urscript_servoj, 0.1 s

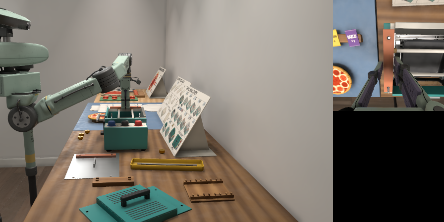R joints -26 114 -84 79 -67 99 81, 422 521 154, 0 0 -100, 46 -89 0, 27. Torso joints 617. Base. Camera 1199 -1028 473, -32 93 -20, 94 33 2
servoj([-0.4546, 1.9934, -1.4695, 1.3864, -1.1704, 1.7341, 1.4194])
rq_move(197)
set_torso([0.617])
set_base([0.000, 0.000, 0.0000])

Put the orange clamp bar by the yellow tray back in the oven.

rq_move(173)
